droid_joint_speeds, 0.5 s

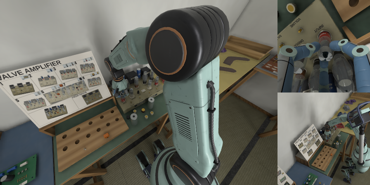R joints -8 13 104 -3 52 -16, 443 58 128, 1 -1 -100, 90 43 0, 23, tips 0 -16 145, 17 11 145, -19 12 145. Torso joints 185. Base. Camera 43 170 629, 55 -34 -77, -52 -85 0

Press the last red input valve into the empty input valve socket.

[0.00, 0.04, 0.02, 0.00, -0.06, 0.00, 0.94, 0.000, 0.000, 0.000, 0.001, -0.003, 0.000, 0.000, 0.000, 0.000, 0.000, 0.000, 0.000, 0.000]
